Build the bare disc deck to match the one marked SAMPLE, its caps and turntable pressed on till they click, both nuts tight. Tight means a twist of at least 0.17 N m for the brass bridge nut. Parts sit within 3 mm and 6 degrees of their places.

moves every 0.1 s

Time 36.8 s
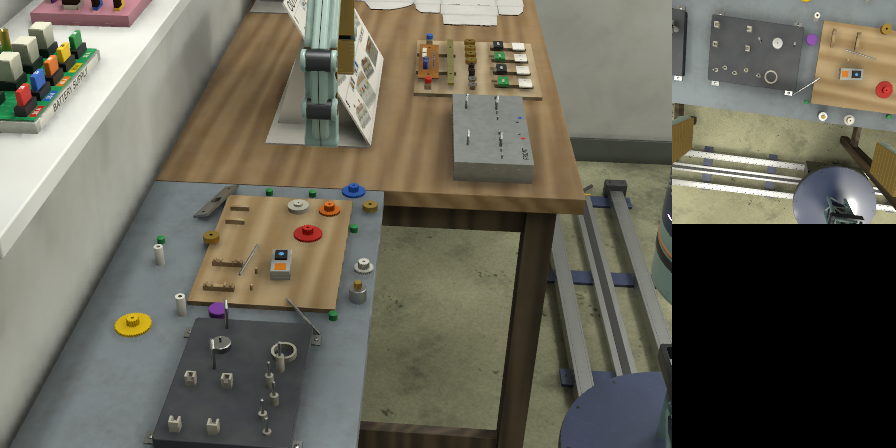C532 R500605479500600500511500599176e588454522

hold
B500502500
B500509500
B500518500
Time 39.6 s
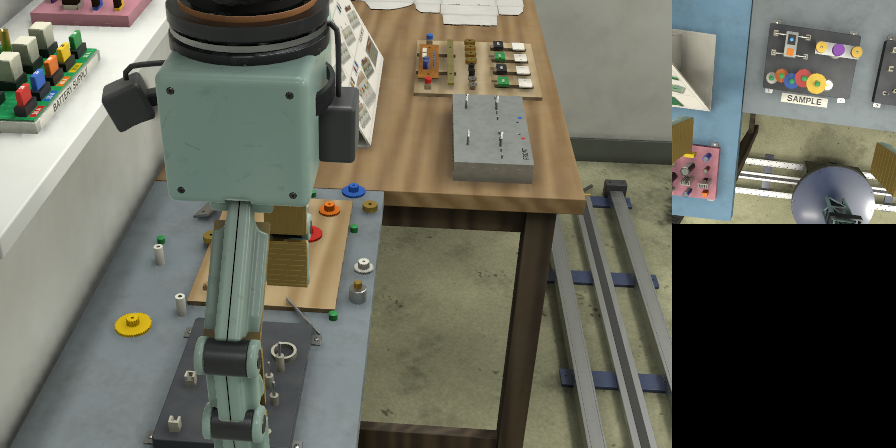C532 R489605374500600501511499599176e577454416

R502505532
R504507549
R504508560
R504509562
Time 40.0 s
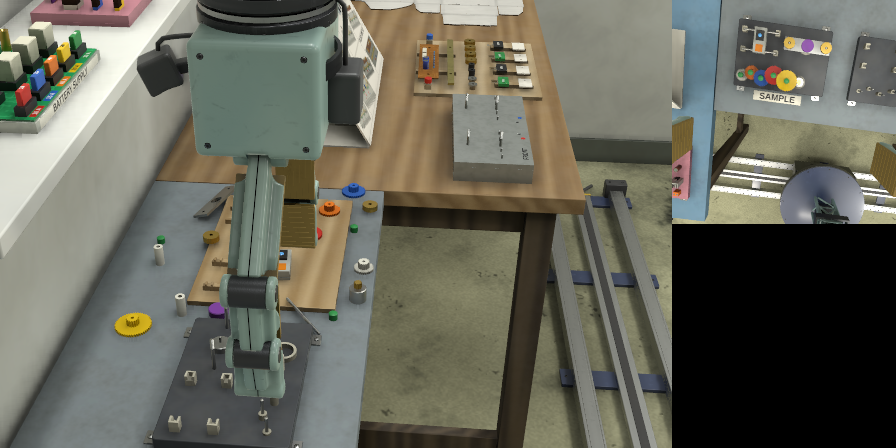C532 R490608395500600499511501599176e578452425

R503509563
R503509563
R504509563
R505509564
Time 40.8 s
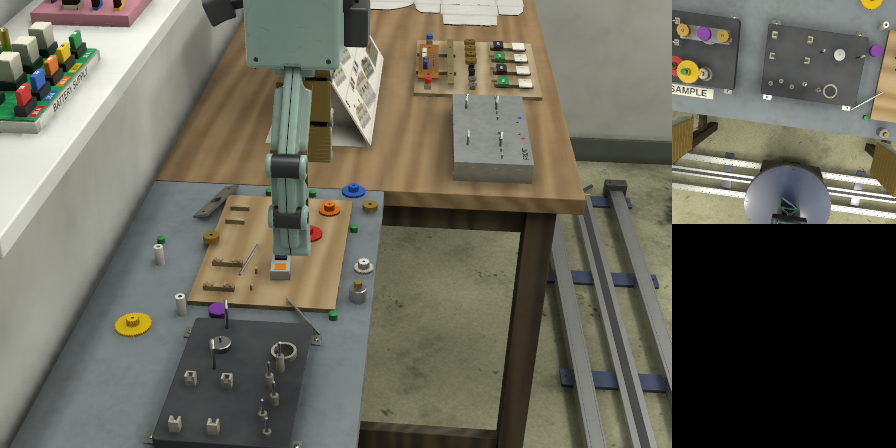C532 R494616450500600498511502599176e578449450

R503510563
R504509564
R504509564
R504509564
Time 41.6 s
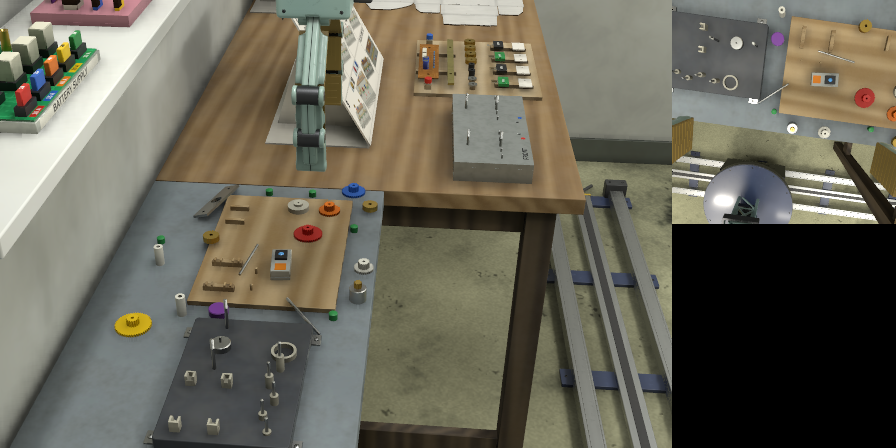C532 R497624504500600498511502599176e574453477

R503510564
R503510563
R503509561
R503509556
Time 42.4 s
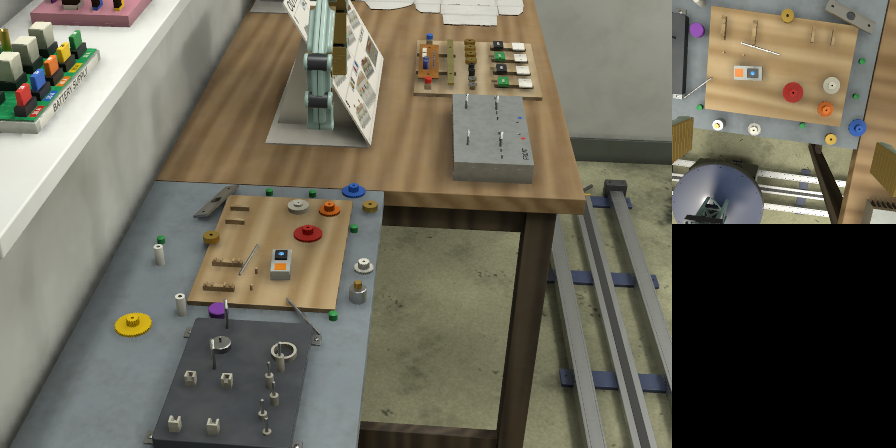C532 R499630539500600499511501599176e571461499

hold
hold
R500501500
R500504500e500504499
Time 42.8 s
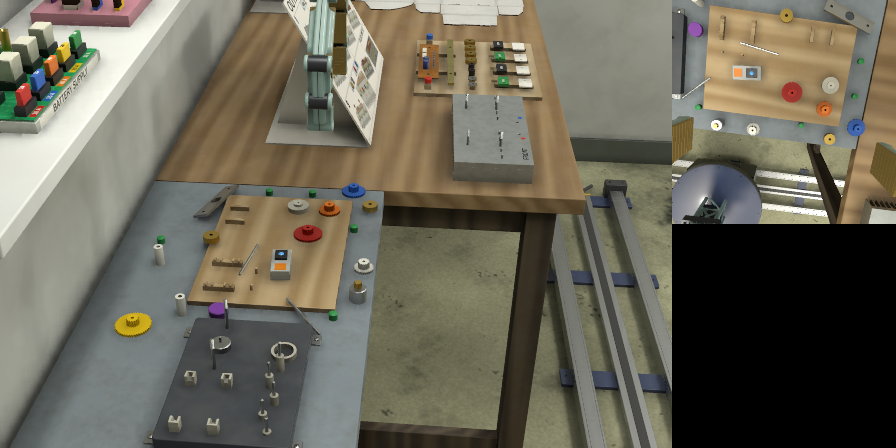C532 R499630539500600500511500599176e571461498

R500510500e500510499
R499517500e500517500
R499523500e498522501
R500527500e497524501
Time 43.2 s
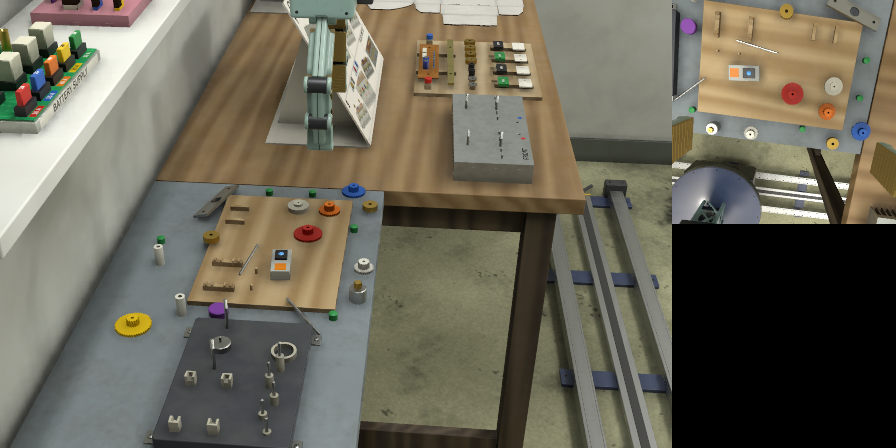C532 R499638539500600500511500599176e570467498

R500525500e498523501
R500522500e500521500
R500520500e501520499
R500521500e501520500
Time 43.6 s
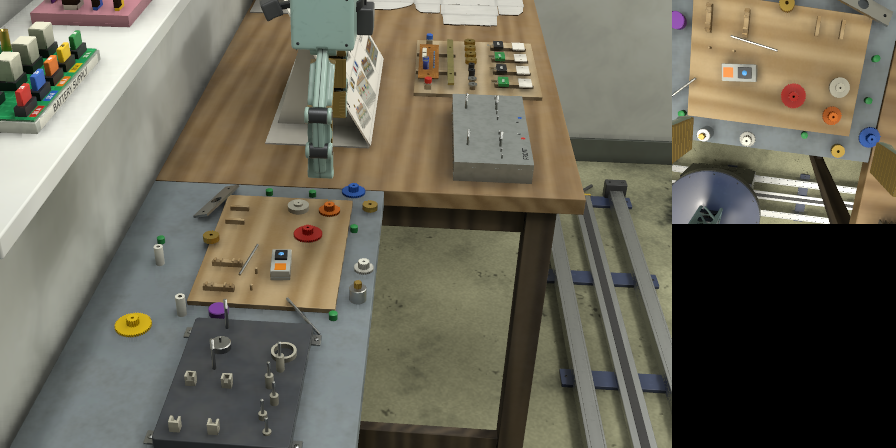C532 R499648539500600500511500599176e570477499

R500520500e501520500
R500520500e500520500
R500519500e501520500
R500519500e501520499
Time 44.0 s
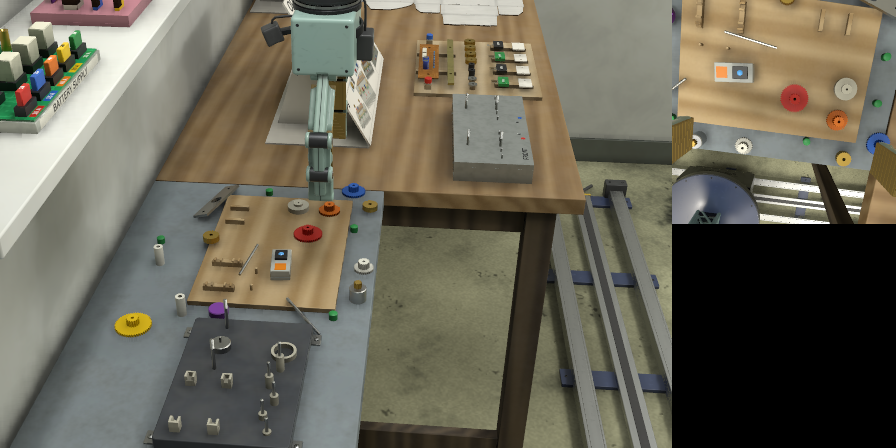C532 R499657539500600500511500599176e570486499

R500516500e503519498
R500511500e503514498
hold
hold
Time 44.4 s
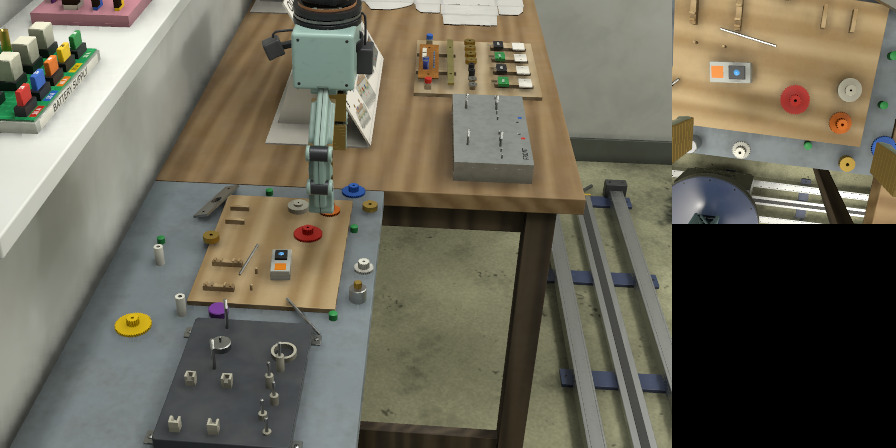C532 R499660539500600500511500599176e571492498

hold
R500501500
hold
R501501500500500500460
R502502498500500500460
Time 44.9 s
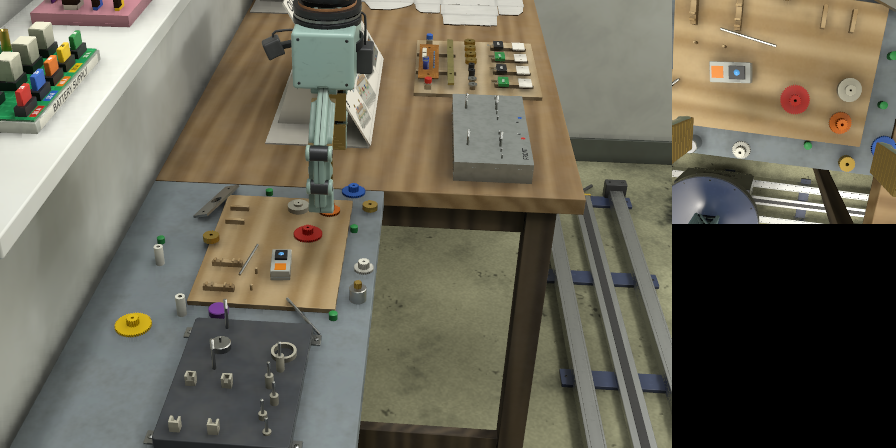C532 R499661539500600500511500599176e571491498

R505506494500500500460
R509513487500500500460
R514520481500500500460
R518524476500500500460
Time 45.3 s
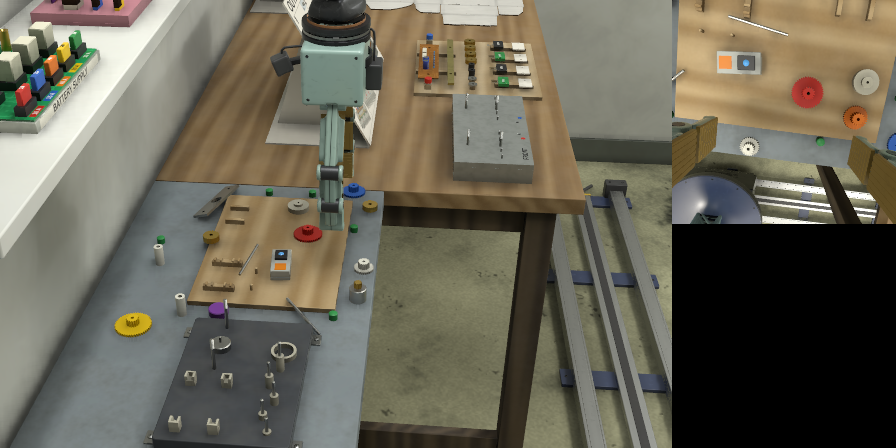C532 R502665535500600500511500599139e570492497

R520525474500500500460
R518523476500500500460
R514518481500500500460
R509511489499500500460
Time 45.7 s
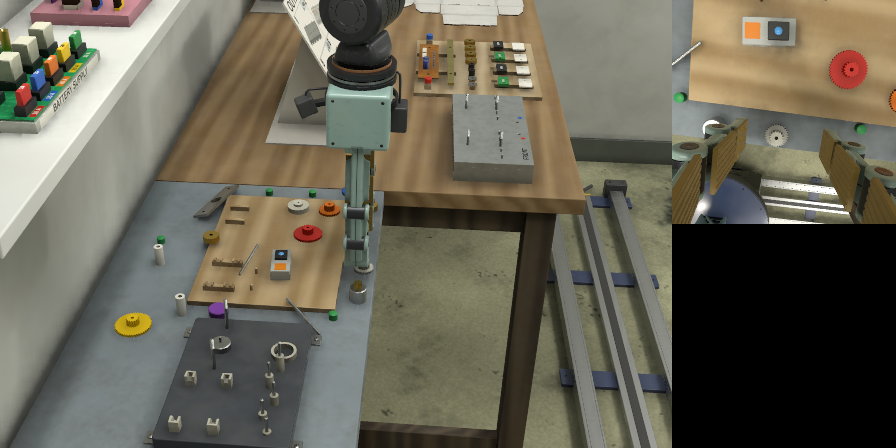C532 R510676524500600501511499599074e568492494

R504505495499500499460
R501501499499500499466
R500501499
hold
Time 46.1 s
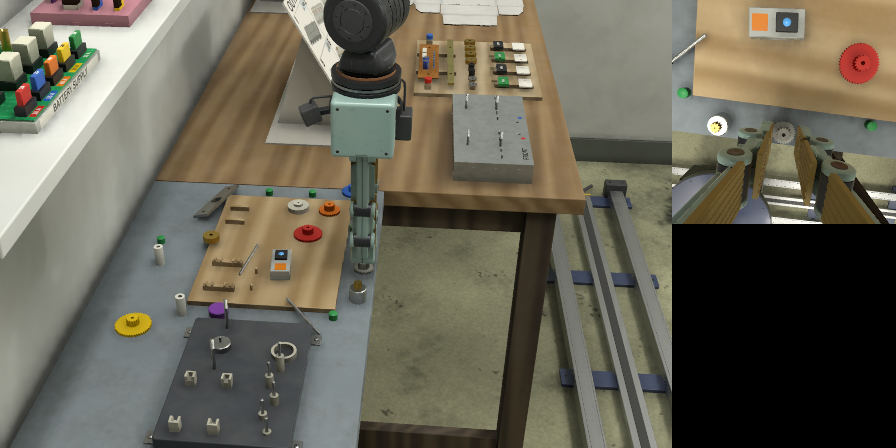C532 R511677523500600500511500599025e567492494

hold
R500502500
R500504500
R500509500
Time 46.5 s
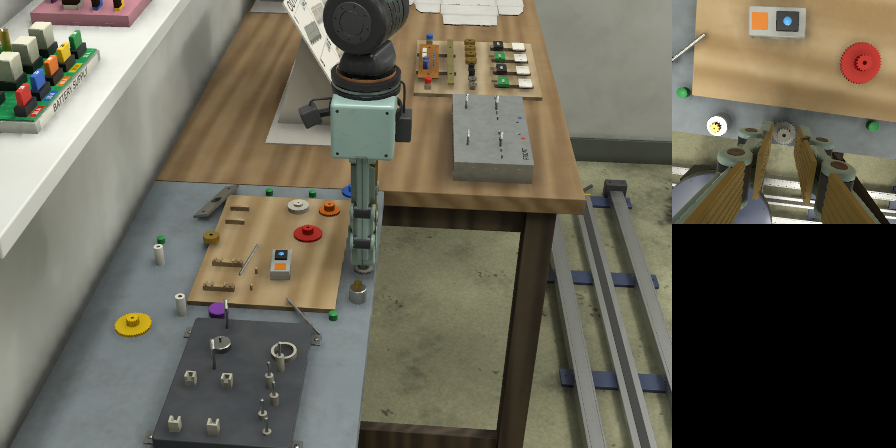C532 R511678523500600500511500599025e566493495

R500511500
R500510500
R500506500
hold
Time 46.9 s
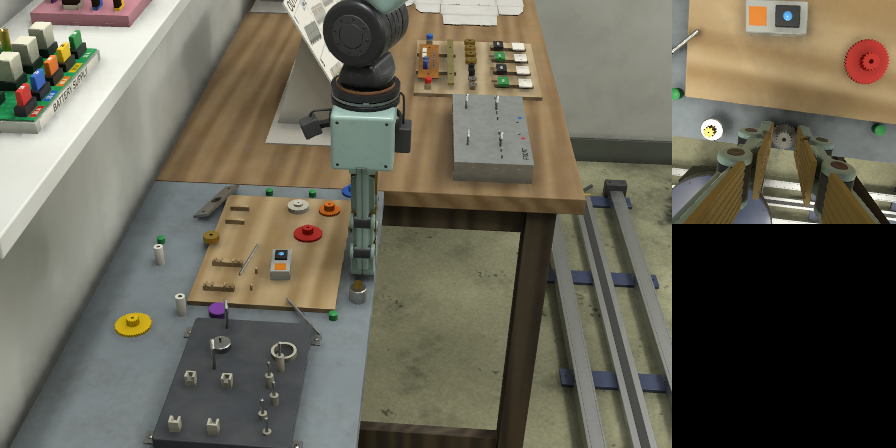C532 R511682523500600500511500599025e564495496

hold
R500500499500500501474
hold
R500500500500500500500
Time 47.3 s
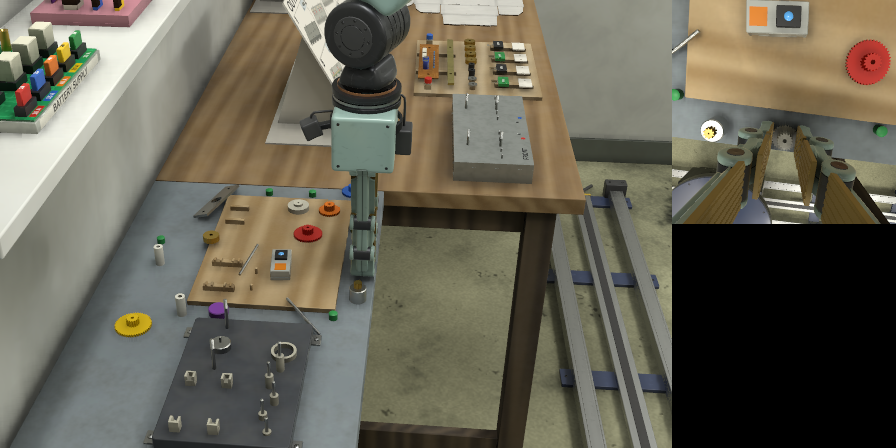C532 R511682522500600500511500599023e564495496

hold
hold
hold
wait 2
R501493500
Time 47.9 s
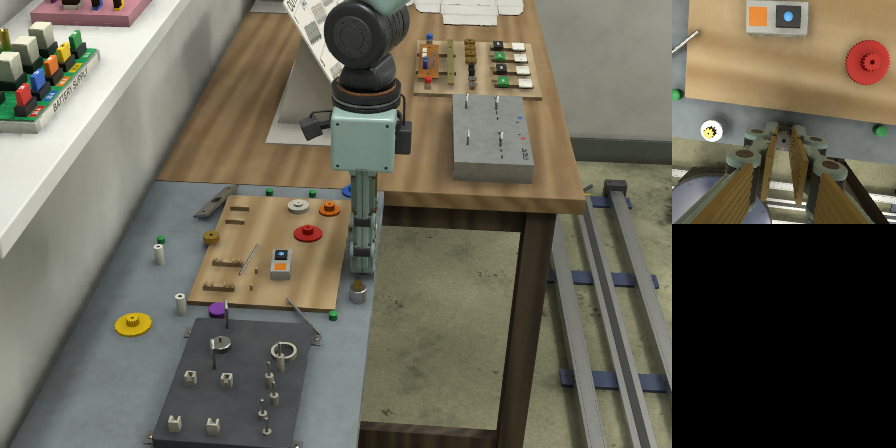C532 R511682523500600500511500599014e564495496

R500485500
R499474497500501500500
R497469491500503500500
R492475476500508499500
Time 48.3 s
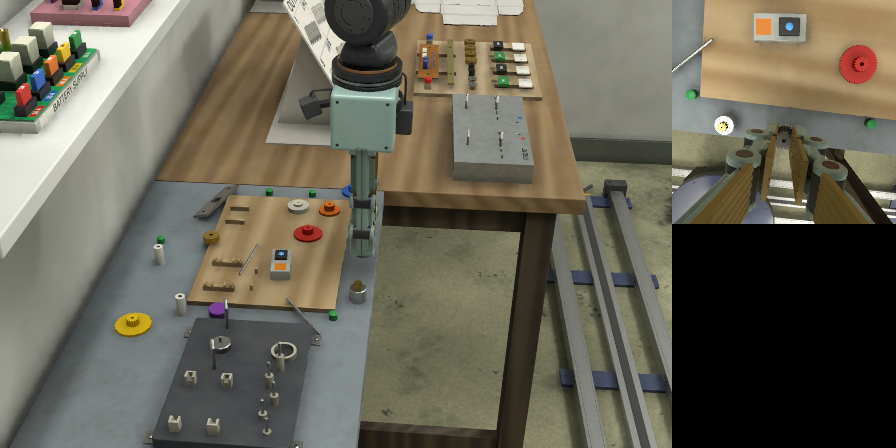C532 R511672521499600500513500599014e570490492

R485485461500514499500
R481492449499517499500
R480491444499519500500
R479492442498520501500
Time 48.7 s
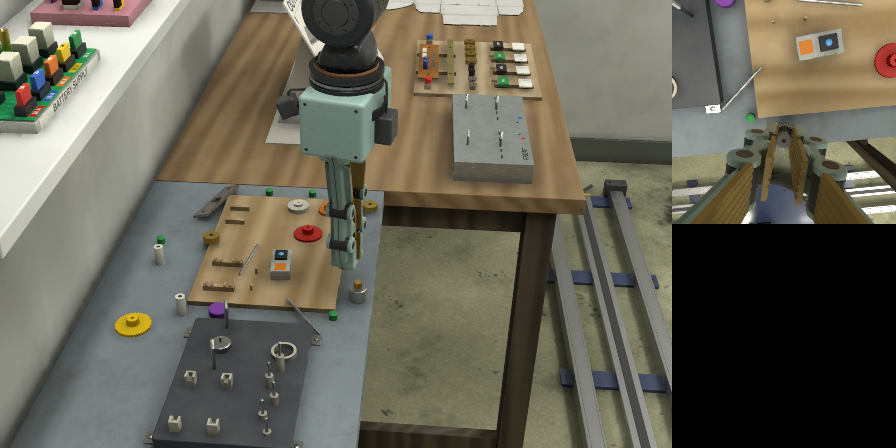C532 R504667501500600502537498593014e570487478

R479493441498520501500
R480495443498519501500
R480498443497520501500
R480502443497520501500
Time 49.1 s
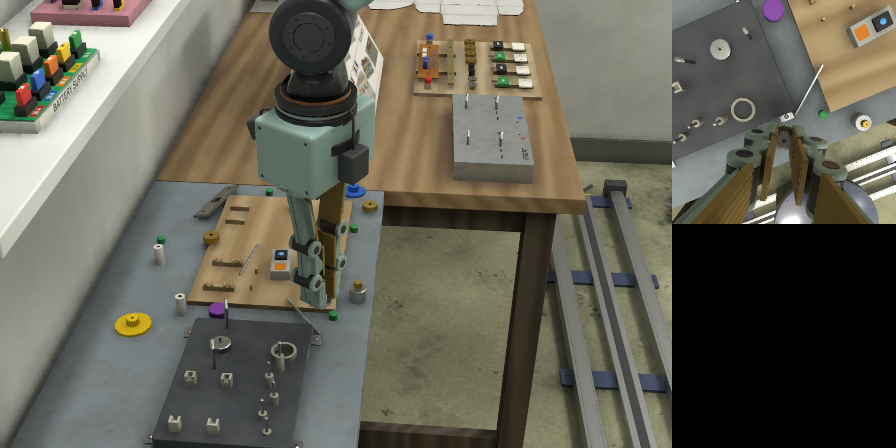C532 R495664476500600503563498578014e567487464

R479504442497520501500
R479506441497520500500
R479506442498520501500
R481506446498518501500
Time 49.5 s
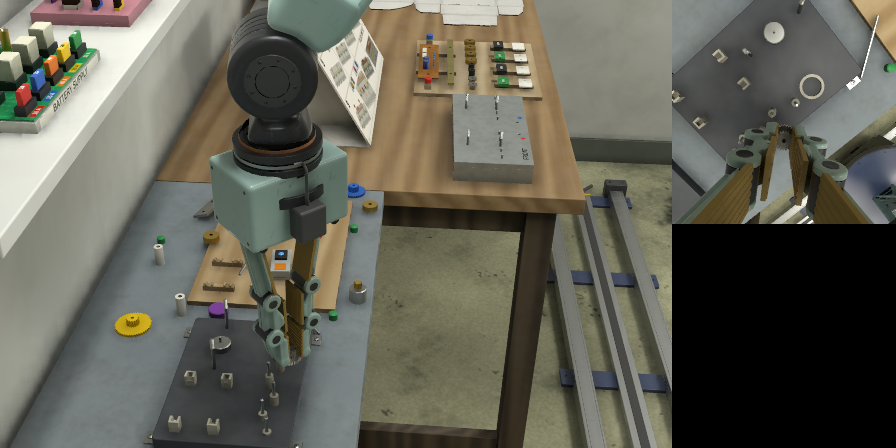C532 R487666455501600502581498558014e560490451

R484505453498516501500
R489506469497511501500
R494508485497505501500
R498509496
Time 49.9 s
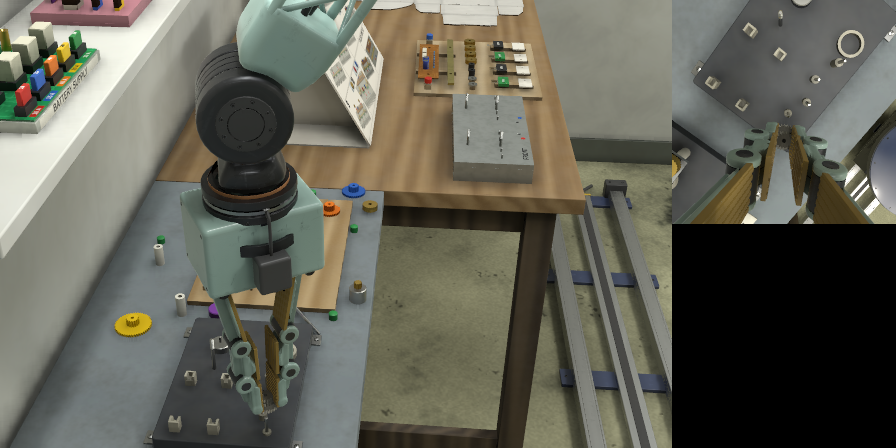C532 R481669437501600502591499540014e556494443

R500507499
hold
R500501501
hold
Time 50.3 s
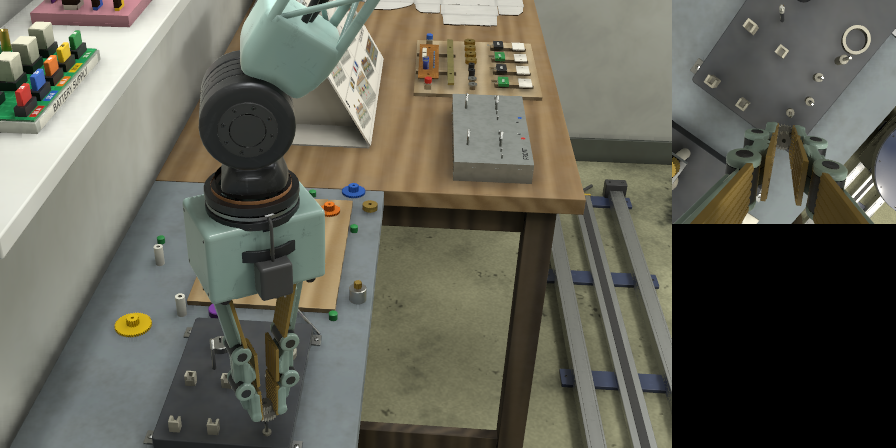C532 R481670437500600500592500540014e555494444

hold
hold
R500502499
R501504499
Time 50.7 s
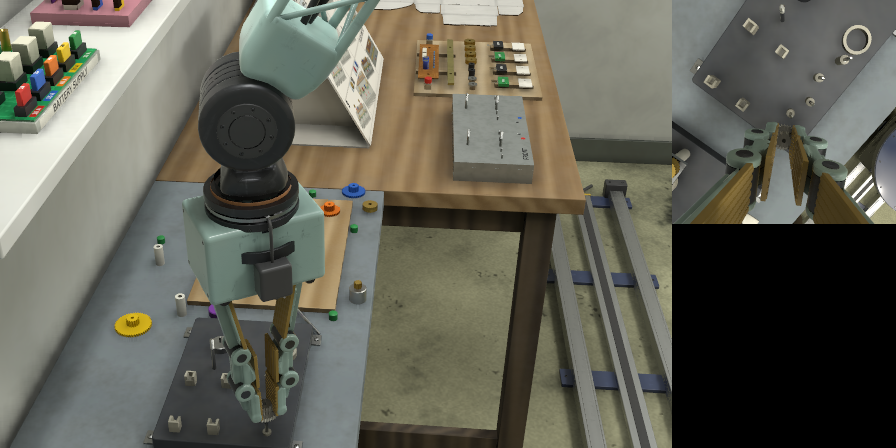C532 R481671437500600500592500540014e555494444

R501505499
R500505500
R499505500
R500505500
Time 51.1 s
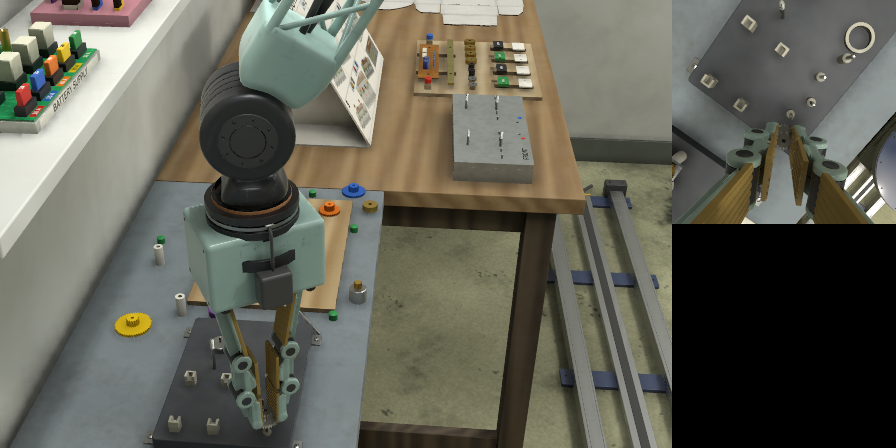C532 R481673437500600500592500540014e554495443

R500505500
R500505500
R500505500
R500504500
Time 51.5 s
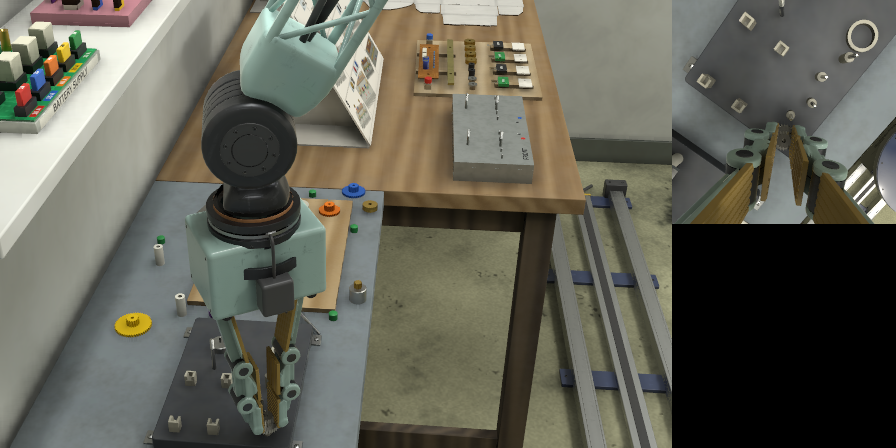C532 R481675437500600500592500540014e552496443

R500505500
R500504500
R500504500
R500504500
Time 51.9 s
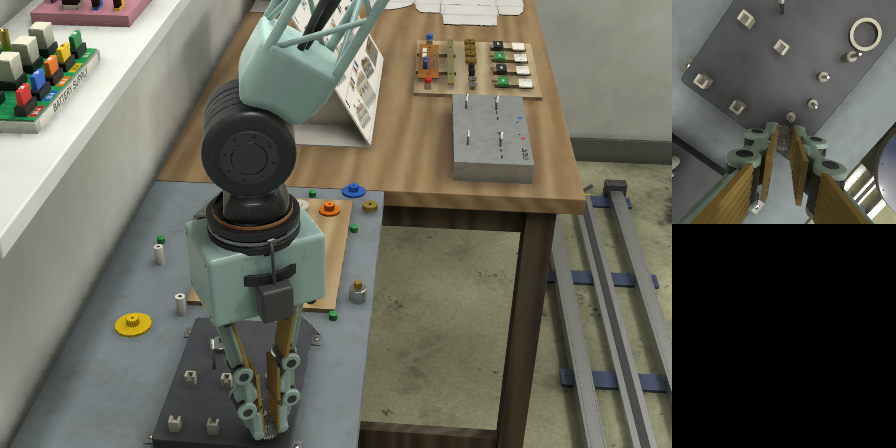C532 R481677437500600500592500540014e551497443

hold
hold
R500500500
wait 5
R500500500500500500510
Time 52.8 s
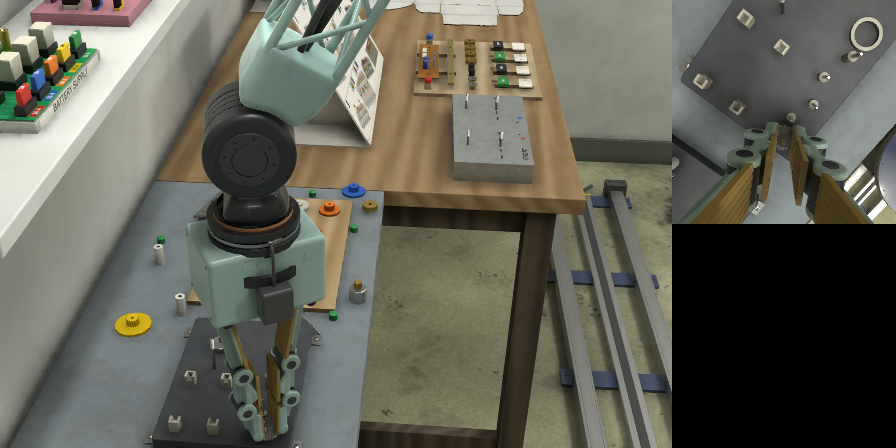C532 R481677437500600500592500540014e551498443

R500500500500500500509
hold
hold
R500496500
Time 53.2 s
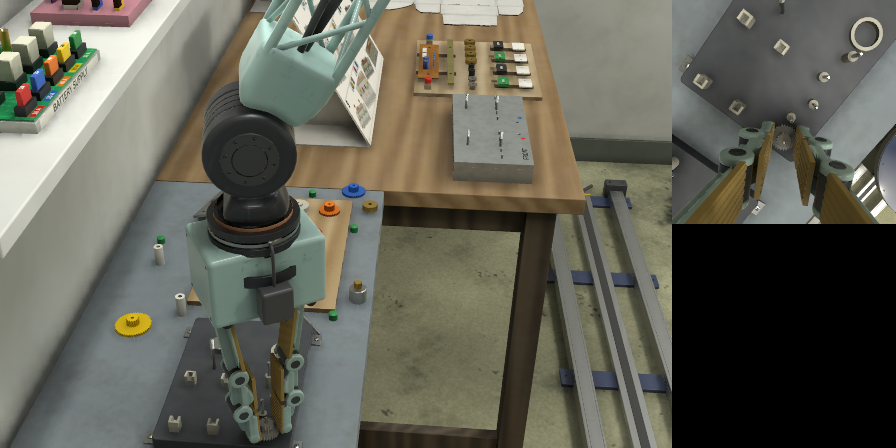C532 R481677437500600500592500540023e551498443

R500489500
R500481503
R500475507500501500500
R502477521500503500500
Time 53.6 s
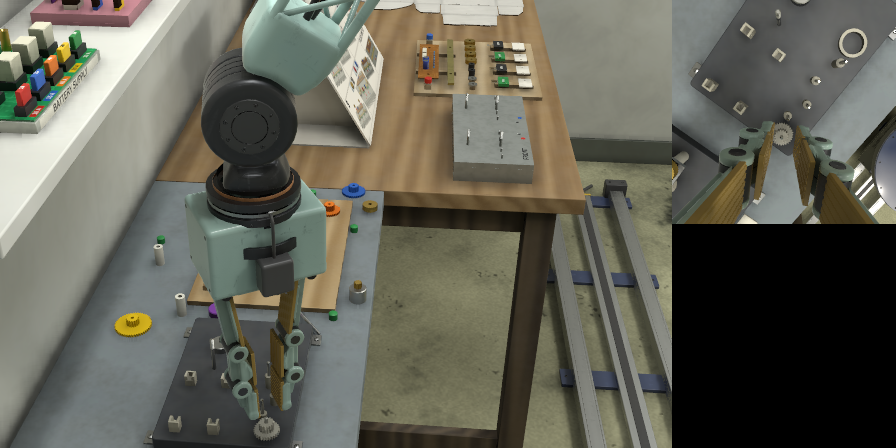C532 R481669439499600500592501539023e556494444

R503485539500504500500
R504492553500506499500
R504494560500507499500
R505493562501507500500
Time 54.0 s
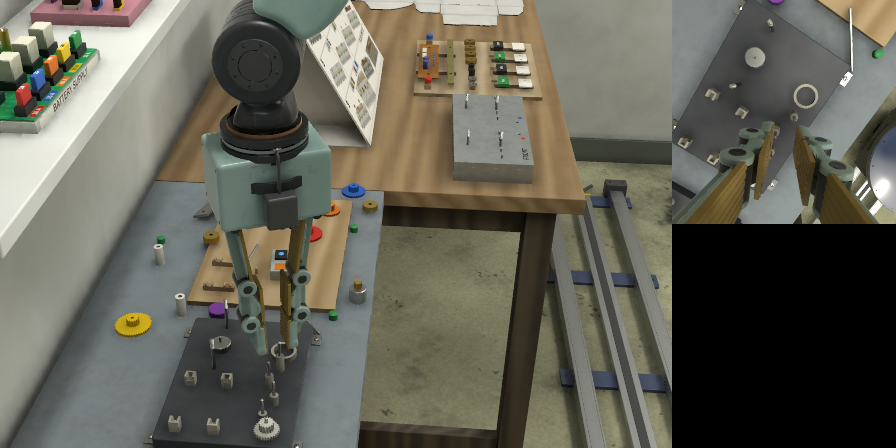C532 R483665462500600499595501531023e560491456

R505493563501506500500
R505493563502506500500
R505493563502507499500
R505494562502507499500
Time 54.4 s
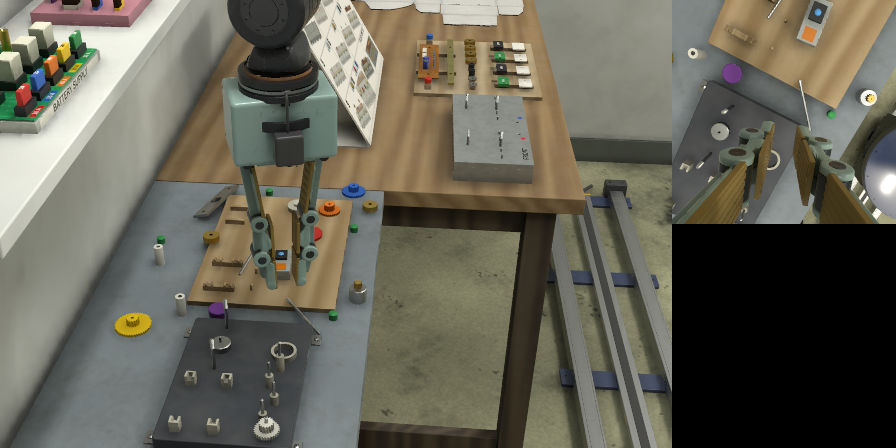C532 R485661489500600498598501521023e563490471

R505495562502507499500
R505498562502507499500
R505503562503507500500
R504508562503507500500
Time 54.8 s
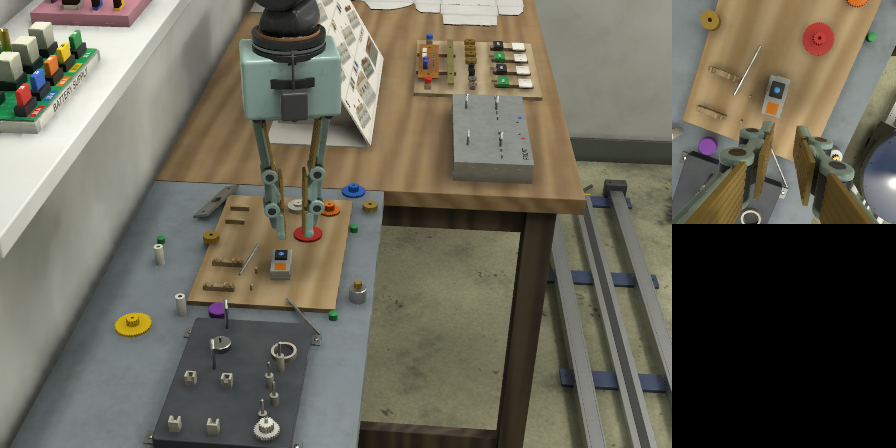C532 R487661516500600498599501511023e564491485

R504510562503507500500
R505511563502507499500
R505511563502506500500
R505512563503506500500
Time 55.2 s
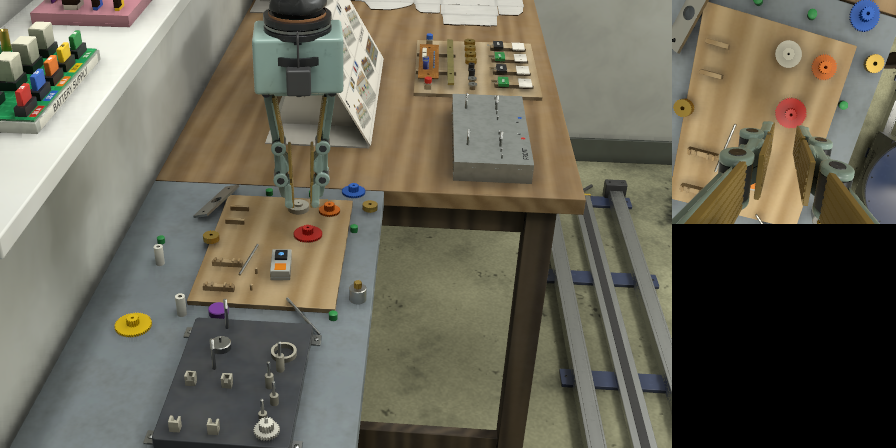C532 R490665542500600498600500502023e563497500

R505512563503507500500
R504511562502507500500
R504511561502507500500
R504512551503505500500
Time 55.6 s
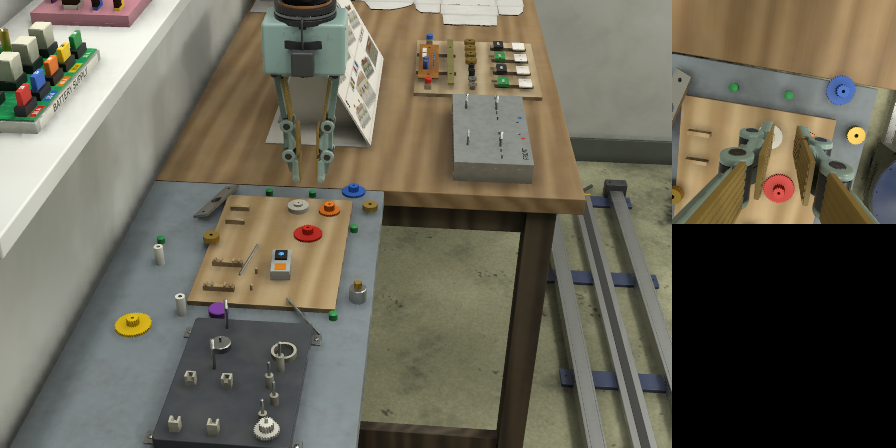C532 R491670569500600498600500491023e562505516

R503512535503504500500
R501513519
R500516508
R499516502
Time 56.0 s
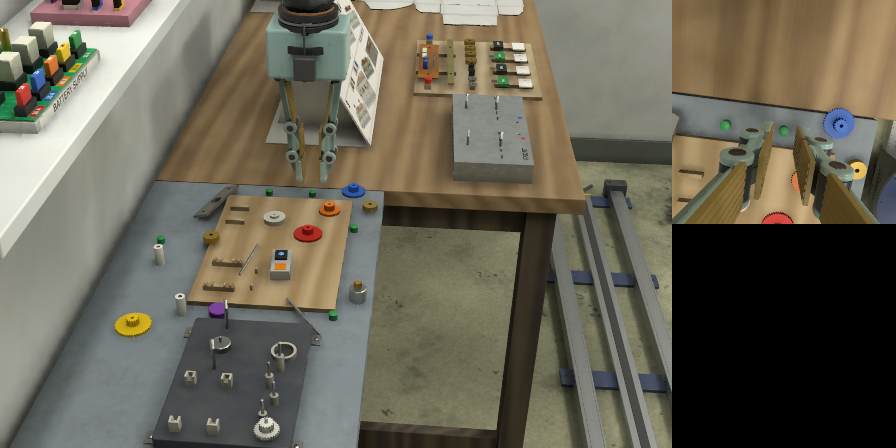C532 R492676576500600499599499489023e560510523

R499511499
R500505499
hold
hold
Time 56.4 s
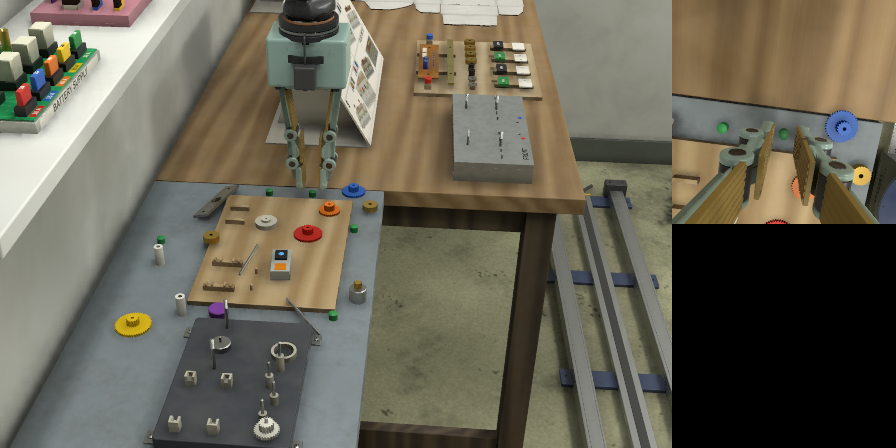C532 R492678576500600500599500489023e559512524

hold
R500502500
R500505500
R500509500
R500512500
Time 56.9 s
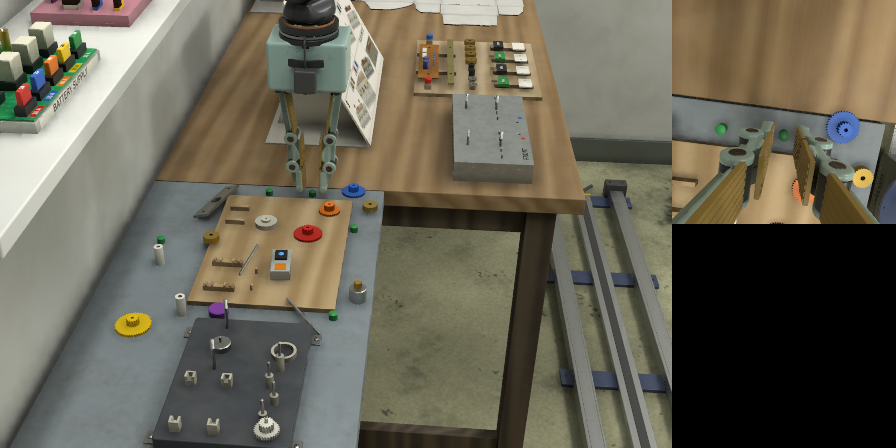C532 R492680576500600500599500489023e558512524

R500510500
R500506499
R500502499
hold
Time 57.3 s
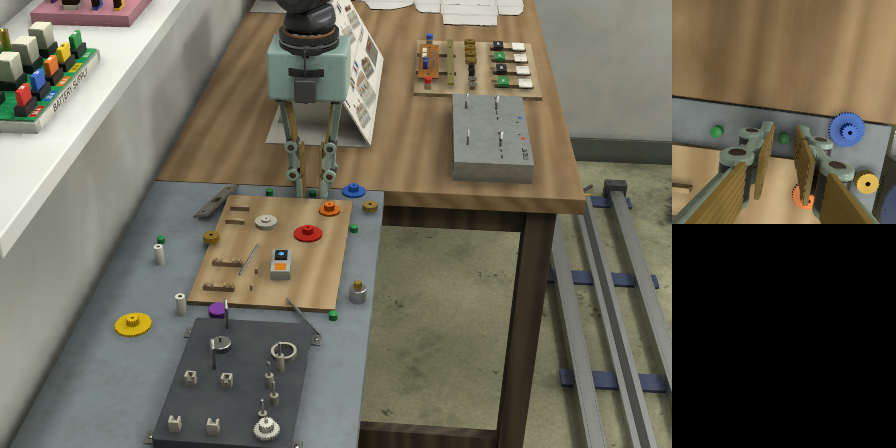C532 R492683575500600500599500489023e557514525

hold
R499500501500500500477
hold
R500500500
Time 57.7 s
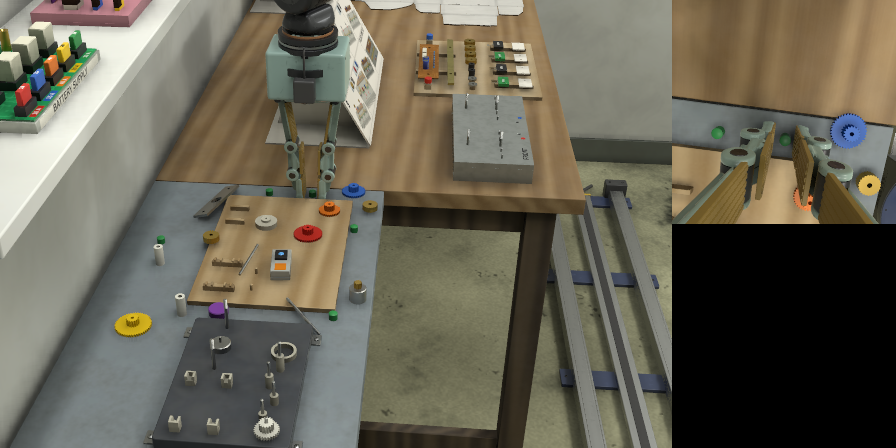C532 R492683576500600500599500489016e557514525

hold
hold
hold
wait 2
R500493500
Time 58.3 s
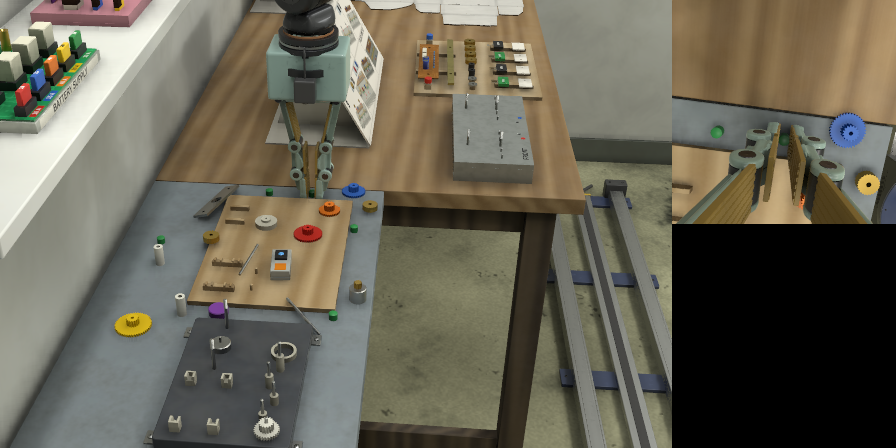C532 R492683576500600500599500489011e557514525

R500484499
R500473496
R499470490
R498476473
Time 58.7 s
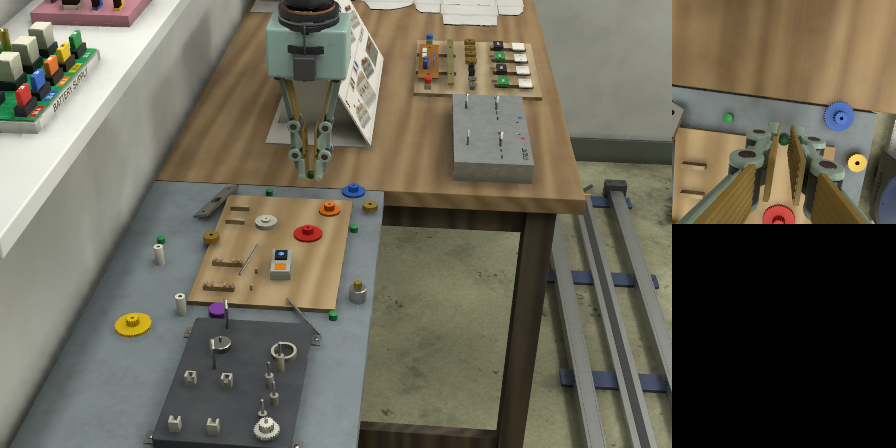C532 R492673574500600501599500489011e561508521

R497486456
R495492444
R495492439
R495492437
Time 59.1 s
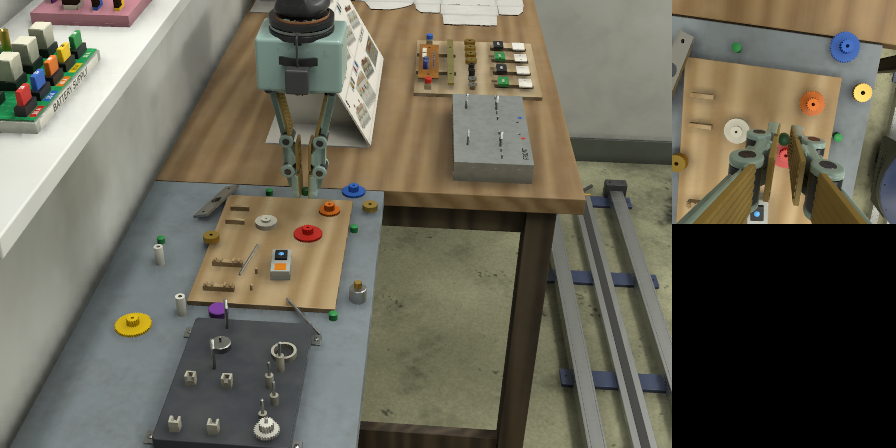C532 R490668552500600502599500489011e562500506

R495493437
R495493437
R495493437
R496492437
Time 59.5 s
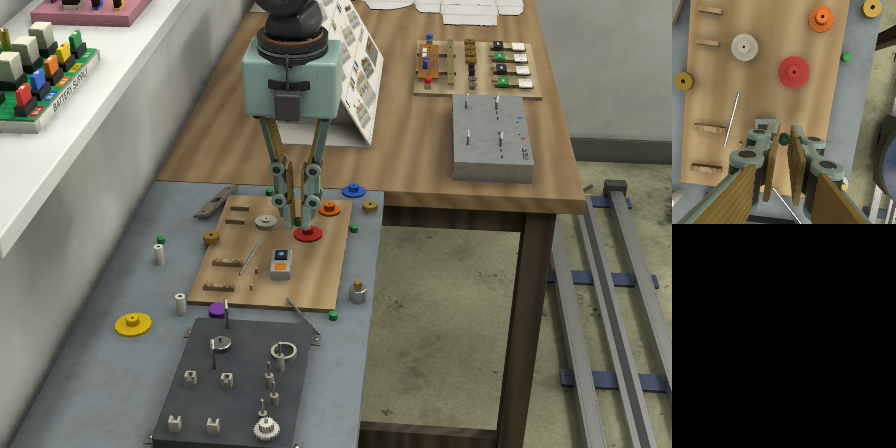C532 R488665524500600503599500489011e562494490

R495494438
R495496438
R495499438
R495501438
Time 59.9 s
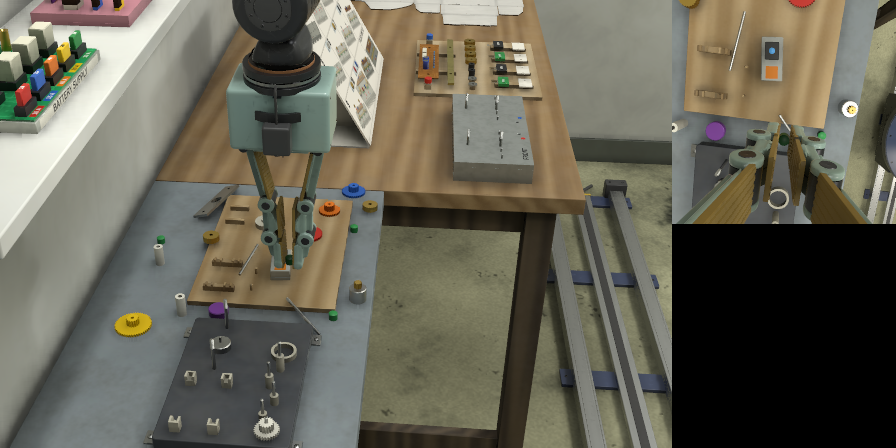C532 R486663495500600503599500489011e562491476

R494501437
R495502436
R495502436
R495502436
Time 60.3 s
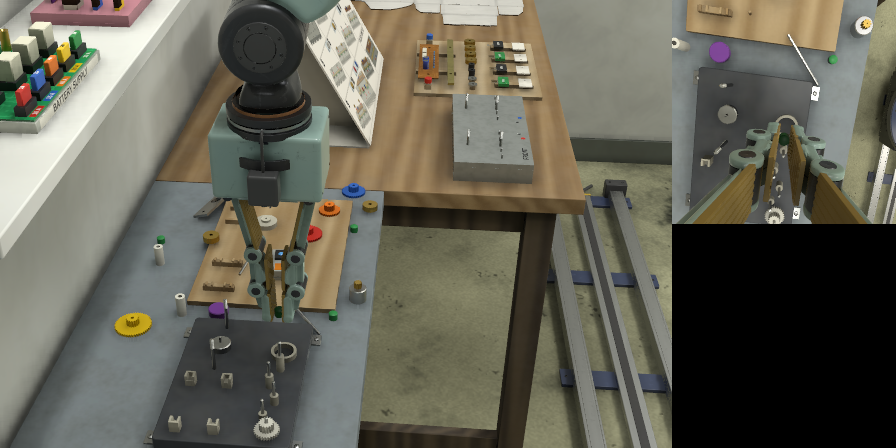C532 R484664467500600503599500489011e561490461

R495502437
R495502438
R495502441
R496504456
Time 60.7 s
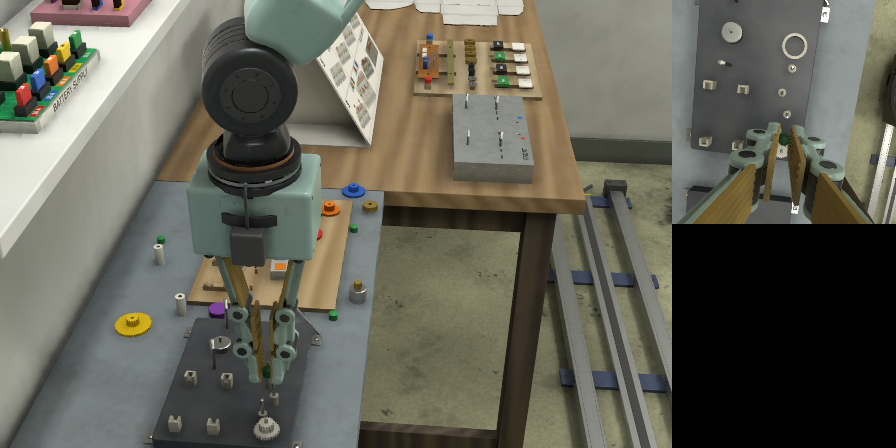C532 R482664442500600503599500489011e559491447

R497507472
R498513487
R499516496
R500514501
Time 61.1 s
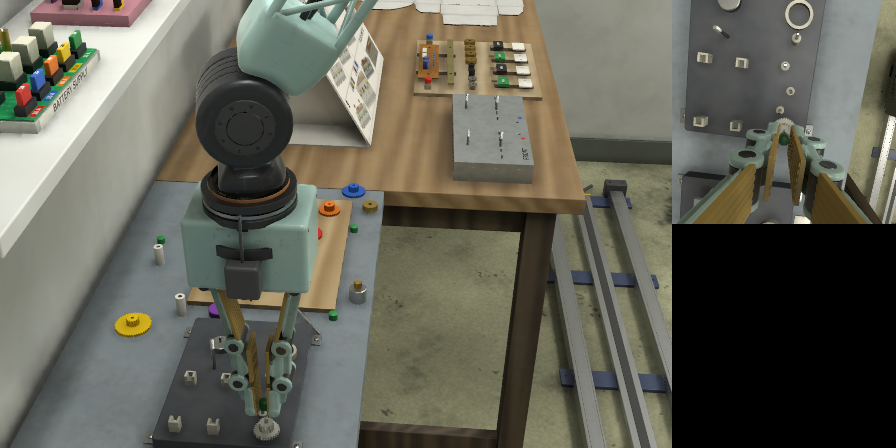C532 R481670437501600501599499489011e556494443

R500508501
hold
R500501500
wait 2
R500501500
